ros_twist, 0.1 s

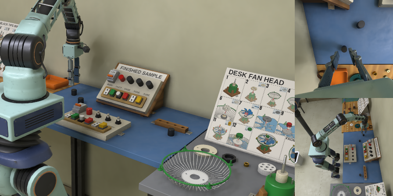R 588 306 78, 0 0 -100, -97 -26 0, 40. Base. Camera -805 -987 704, 79 50 -35, 54 -84 5

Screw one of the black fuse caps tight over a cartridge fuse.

twist: {linear: {x: -0.001, y: 0.000, z: -0.084}, angular: {x: 0.00, y: 0.00, z: 0.00}}
gripper: {position: 0.040}
cmd_vel: {linear: {x: 0.000, y: 0.000}, angular: {z: 0.00}}
